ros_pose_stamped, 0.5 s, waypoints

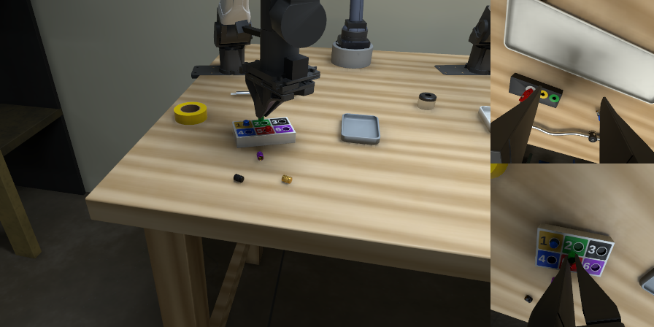R 396 -229 48, 0 0 -100, -57 82 0, 9. L 399 296 112, 7 -5 -100, 2 100 -5, 75. Camera 1003 -233 331, -84 -4 -54, -3 100 -1
right_pose: {position: {x: 0.3958, y: -0.2293, z: 0.0482}, orientation: {x: -0.297, y: 0.955, z: 0.000, w: 0.000}}
right_gripper: {position: 0.0091}
left_pose: {position: {x: 0.3985, y: 0.2958, z: 0.1121}, orientation: {x: 0.007, y: 0.999, z: -0.024, w: 0.034}}
left_gripper: {position: 0.0750}

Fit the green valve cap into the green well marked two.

right_pose: {position: {x: 0.3867, y: -0.2241, z: 0.0431}, orientation: {x: -0.291, y: 0.957, z: 0.001, w: -0.001}}
right_gripper: {position: 0.0049}
